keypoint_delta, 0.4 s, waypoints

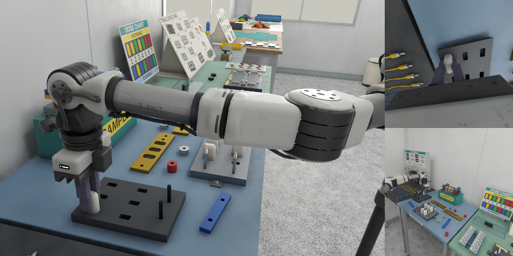R -178 384 470, 0 100 0, 24 0 97, 18. Base. Camera 429, 2 44 90, 100 -4 0

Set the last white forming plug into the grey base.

R511458506504501518495501483 B500500500
